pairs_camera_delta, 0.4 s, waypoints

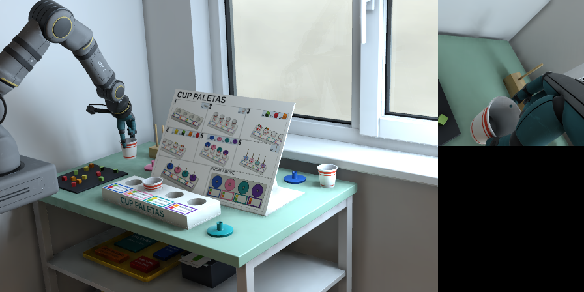R -279 -14 1942, 6 95 29, 28 -30 91, 31, tips 13 10 104, 12 70 106, 5 37 59. Base. Camera 640, -6 -96 -29

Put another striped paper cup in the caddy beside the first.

position x=+31 y=+44 z=-160 rotation rx=+0.7 ry=+22.7 rz=+7.0 grip=-3 thumb thumb_x=+0 thumb_y=+2 thumb_z=+0 index index_x=+0 index_y=-2 index_z=+0 middle middle_x=+0 middle_y=+0 middle_z=+0 | base forward=+0 left=+0 turn_left=+0.0
